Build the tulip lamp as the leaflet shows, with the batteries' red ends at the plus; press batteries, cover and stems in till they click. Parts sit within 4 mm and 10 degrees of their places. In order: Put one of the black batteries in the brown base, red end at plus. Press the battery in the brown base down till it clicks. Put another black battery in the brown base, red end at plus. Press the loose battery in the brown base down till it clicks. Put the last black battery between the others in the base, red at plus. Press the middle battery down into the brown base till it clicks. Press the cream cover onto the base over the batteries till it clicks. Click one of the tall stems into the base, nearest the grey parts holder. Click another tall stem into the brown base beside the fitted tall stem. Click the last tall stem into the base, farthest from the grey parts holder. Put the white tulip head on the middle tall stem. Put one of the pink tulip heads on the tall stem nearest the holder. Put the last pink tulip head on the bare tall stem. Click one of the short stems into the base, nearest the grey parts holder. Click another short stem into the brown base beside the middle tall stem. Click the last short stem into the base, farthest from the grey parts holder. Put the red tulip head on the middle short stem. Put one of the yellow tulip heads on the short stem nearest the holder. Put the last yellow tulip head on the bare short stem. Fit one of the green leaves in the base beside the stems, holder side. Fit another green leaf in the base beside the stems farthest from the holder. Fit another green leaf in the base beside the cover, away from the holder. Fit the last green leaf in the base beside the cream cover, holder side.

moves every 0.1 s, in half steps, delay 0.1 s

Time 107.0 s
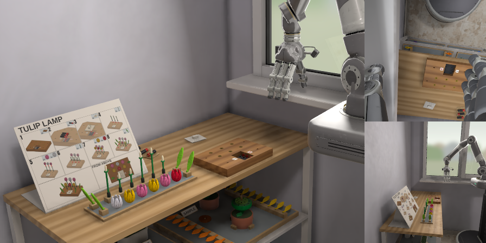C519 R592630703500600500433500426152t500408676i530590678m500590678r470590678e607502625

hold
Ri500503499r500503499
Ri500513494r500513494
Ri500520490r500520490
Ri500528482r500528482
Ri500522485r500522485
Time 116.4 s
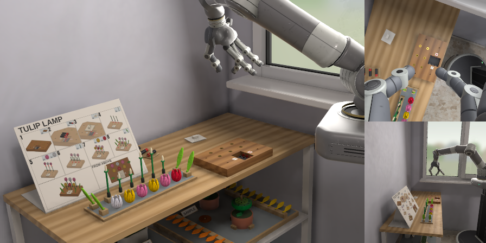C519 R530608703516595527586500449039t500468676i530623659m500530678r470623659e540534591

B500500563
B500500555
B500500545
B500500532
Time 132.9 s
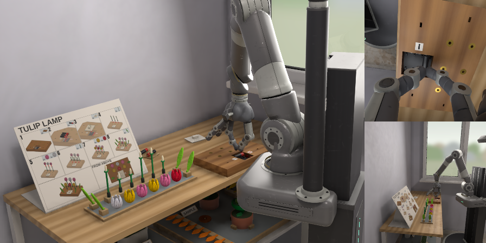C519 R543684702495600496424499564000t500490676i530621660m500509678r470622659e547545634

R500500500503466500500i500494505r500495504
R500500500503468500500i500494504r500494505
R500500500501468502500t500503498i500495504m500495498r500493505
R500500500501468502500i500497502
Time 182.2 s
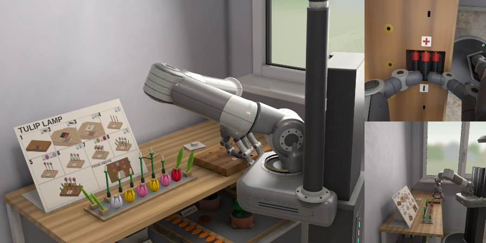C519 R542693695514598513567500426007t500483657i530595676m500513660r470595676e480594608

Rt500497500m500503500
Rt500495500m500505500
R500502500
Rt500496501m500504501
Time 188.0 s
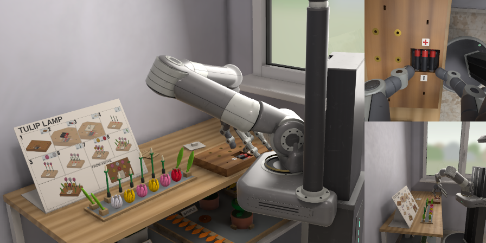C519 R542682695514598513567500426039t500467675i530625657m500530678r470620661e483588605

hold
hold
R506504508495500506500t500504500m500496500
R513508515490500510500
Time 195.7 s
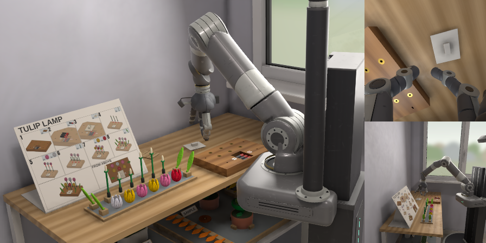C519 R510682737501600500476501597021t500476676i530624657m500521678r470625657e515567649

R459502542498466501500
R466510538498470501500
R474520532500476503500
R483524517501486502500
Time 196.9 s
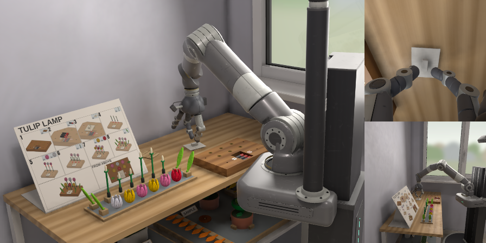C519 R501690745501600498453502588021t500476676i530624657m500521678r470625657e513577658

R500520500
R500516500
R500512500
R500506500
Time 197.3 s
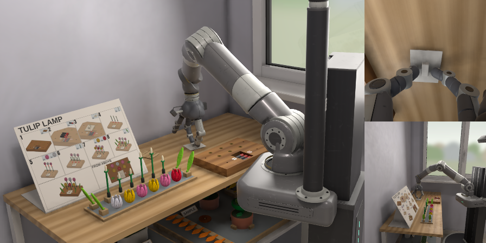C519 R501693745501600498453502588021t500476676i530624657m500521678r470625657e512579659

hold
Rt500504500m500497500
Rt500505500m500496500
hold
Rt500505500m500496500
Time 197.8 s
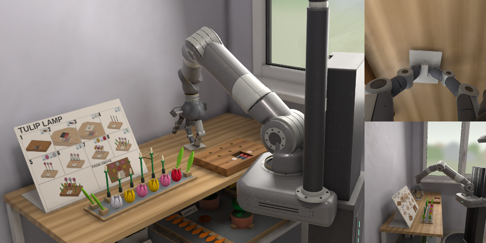C519 R501693745501600498453502588016t500479676i530624657m500519678r470625657e512579659

Rt500505500m500496500
Rt500505500m500496500
Rt500502499m500497499
Rt500507497i500496503m500489496r500495505
Rt500512494i500493506m500481491r500493506
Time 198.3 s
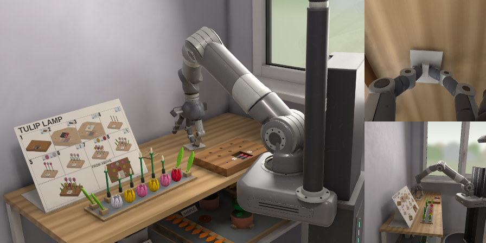C519 R501693745501600498453502588011t500482676i530624657m500516678r470625657e512579660

Rt500514494i500493506m500480491r500493506
Rt500514494i500492506m500479491r500490508
Ri500492506r500493505
R500498500i500492506r500495503
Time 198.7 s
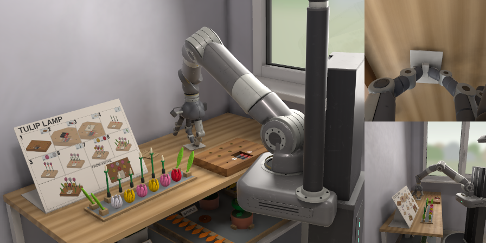C519 R501694745501600498453502588008t500483675i530615665m500515677r470613667e512579660

R500488500i500492505m500480491r500498502
R500474497i500492505
R507452490501508502500i500493504r500502498
R517438483500516500500i500492504r500499500
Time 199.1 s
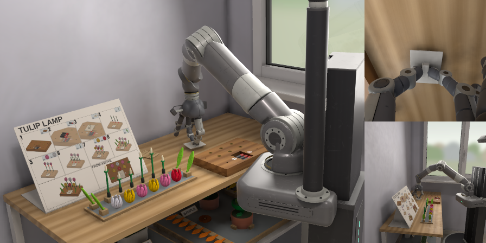C519 R501690745501600498454502589008t500483675i530606671m500515677r470607671e513575657

R532452469500526500500r500496502
R539478459500534500500i500494503r500494504
R543490454498536501500i500494502r500493504
R543494454497536500500e502474466
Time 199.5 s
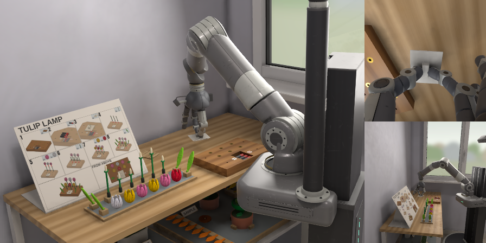C519 R508681737500600499474501597008t500483675i530598675m500515677r470603673e516567649

R544496455499536498500i500497501r500499500e500478466
R541498455499538498500r500499500
R543496454500538500500
R543496454500536500500r500497501
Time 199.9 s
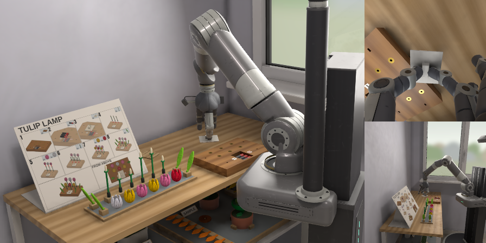C519 R517680728500600498499502600008t500483675i530595676m500515677r470600674e517563643

R543496454499536498500
R544496455499536498500r500496501
R544496455499536498500
R543496454500536500500
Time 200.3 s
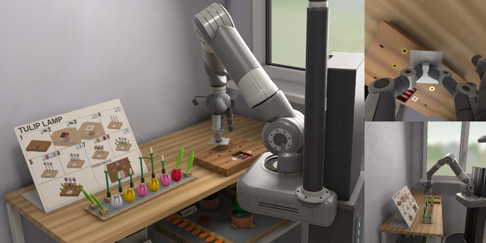C519 R528679717499600499531501595008t500483675i530594676m500515677r470595676e520556634

R543496454500536500500
R543496454497538500500e505488469
R541496455499538498500e503490470
R540500456499536498500e507488472
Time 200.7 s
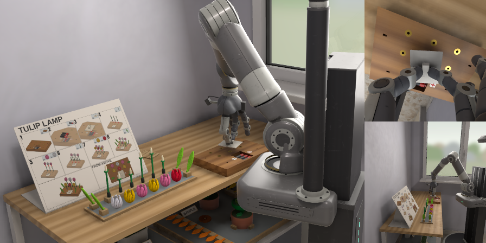C519 R538678707498600499558502582008t500483675i530594676m500515677r470594676e523552627

R538506460500530500500e504492482
R530516470500524500500e498500491
R515520484499514498500
R504518495
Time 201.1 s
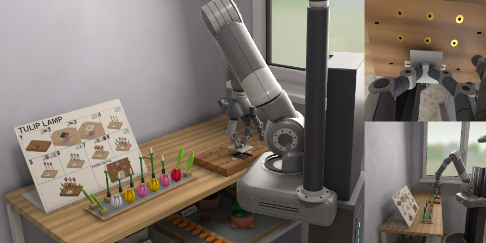C519 R545680699498600500573502568008t500483675i530594676m500515677r470594676e524551624

R500510500
hold
hold
hold
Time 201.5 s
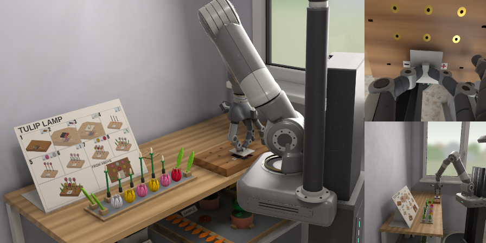C519 R545682699499600499574501567008t500483675i530594676m500515677r470594676e523552625

R500506500491500502500
R502514499485500503500
R501516502
R500510500
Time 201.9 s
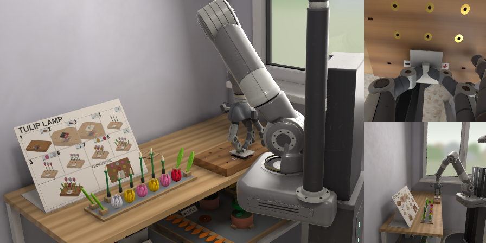C519 R546685699498600493574507567008t500483675i530594676m500515677r470594676e521555630

R500504500501498502500
R500504503503496500500
R501502504504500499500
R500500500507504500500
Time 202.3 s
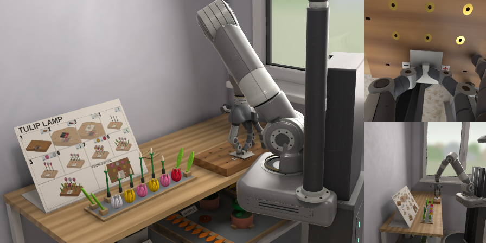C519 R545686699497600494573506568008t500483675i530594676m500515677r470594676e521554631

R500502500509502498500
R500502500509498498500
R500502500
R500502500
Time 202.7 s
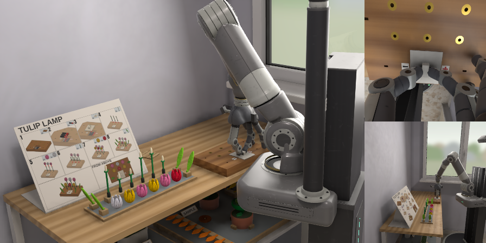C519 R545686698498600499574502568008t500483675i530594676m500515677r470594676e522553628

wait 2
R500502500
R500504500
R499516498
R499528498
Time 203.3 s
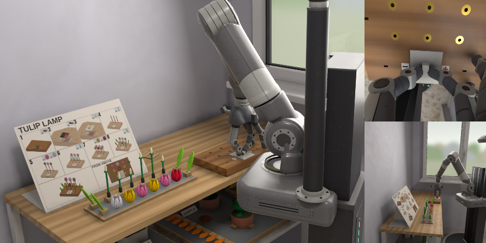C519 R545687698498600500574502568008t500484675i530594676m500515677r470594676e522553628

R500530500
R500526500499500498500
R500510500
R499494498
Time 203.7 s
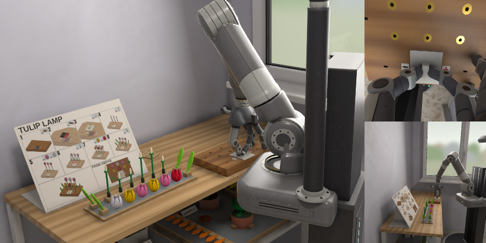C519 R546687698498600499574503567008t500483674i530594676m500515676r470594676e522554629

R499492498
hold
R500494500
hold
hold
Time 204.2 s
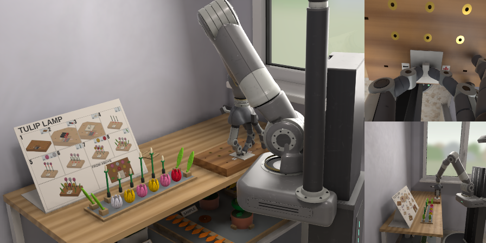C519 R545686698498600499574502568008t500484675i530594676m500515677r470594676e522553627

Rt500510496m500484493
Rt500503499m500494498
Rt500499500m500501500
Rt500498500m500502500
R500498500t500497500m500503500
Rt500496500m500503500
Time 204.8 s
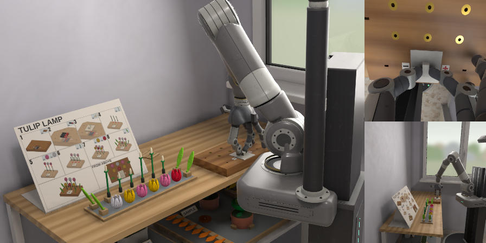C519 R545686698498600499574502568011t500482676i530594676m500517678r470594676e522553627

Rt500496500i500506498r500506498
Ri500518491m500502500r500515492
Rt500497500i500520489r500517491
Ri500516489m500501500r500516490
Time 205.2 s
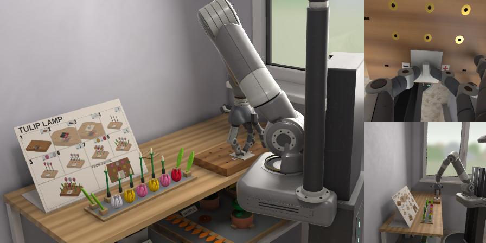C519 R545686698498600499574502568018t500478676i530601673m500520678r470600674e522553627

Ri500511491m500501500r500514490
Ri500510492r500512491
R500498500i500508493r500509493
R500482500
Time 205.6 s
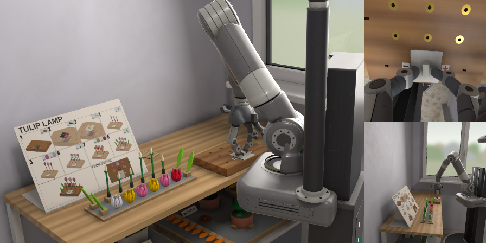C519 R545686698498600499574502568021t500477676i530622659m500521678r470621660e523553627

R495464496t500503500i500501499m500497500r500502498
R470458483503500500500t500503499i500502498m500495498r500500499e542468452
R440462465t500502500i500504496m500498500r500501499e569456439
R420470452503500500500t500504499i500503497m500494498r500499501e582458440
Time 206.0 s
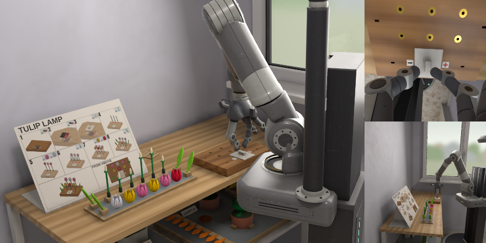C519 R543679697498600500574501567018t500478675i530621660m500519678r470623658e527549621

R411478446506500501500t500501501i500504496m500501501r500501499e586466452
R406480447506500501500t500504499i500503497m500494498r500498502e585474470
R405480446504500502500t500499501m500503502r500501499e578482488
R406480447504500502500i500503497m500502501e560488493
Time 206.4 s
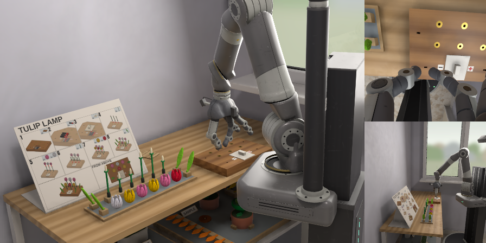C519 R521673684498600505574498568011t500481675i530619662m500515677r470623658e550540610

R408480446504502502500i500503497
R408480446504502502500i500506494
R406480447504500502500
R406480447504500502500
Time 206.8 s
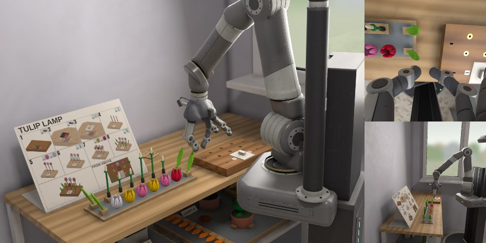C519 R503669673497600508574497567015t500480676i530618663m500518678r470624657e555539608

R407482444504500502500
R408482446504500502500
R406480447504500502500
R406480447505500504500
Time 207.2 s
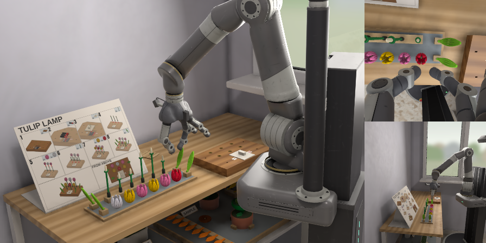C519 R482665661497599512574494567015t500480676i530619662m500518678r470624657e548540602

R408480446505500504500
R408480446504500502500e449520451
R406482447506500501500e446526450
R406482447506498501500e450528455
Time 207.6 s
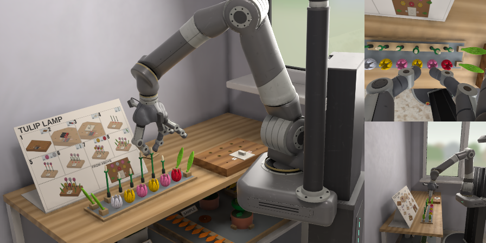C519 R458660648496598517575492566015t500480676i530619662m500518678r470624657e534546589

R408480449504500502500
R408480449505500504500
R409484448505498504500
R425494456504498502500
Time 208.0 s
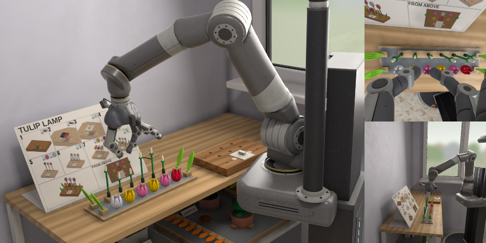C519 R437655636495598521575490566015t500480676i530619662m500518678r470624657e523553580

R445506469
R471516487501500502500
R492518499
R501512502
